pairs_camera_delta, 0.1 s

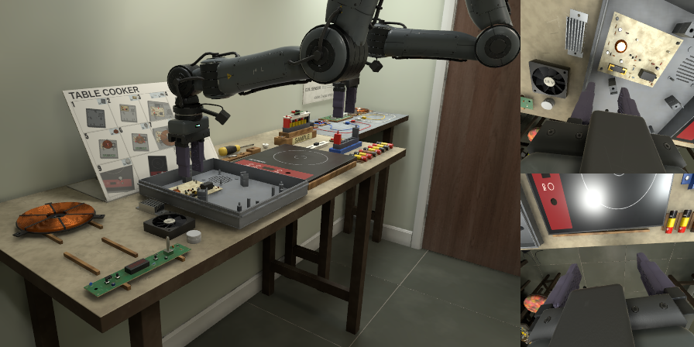R 245 -183 1225, -1 95 30, 49 -26 83, 94. L -166 -11 1008, -1 95 31, 50 -27 83, 40. Base. Camera 1195, 2 -95 -30

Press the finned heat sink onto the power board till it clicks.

R: position x=-1 y=+0 z=+0 | L: position x=-1 y=+0 z=+0 | base forward=+2 left=+14 turn_left=+5.7
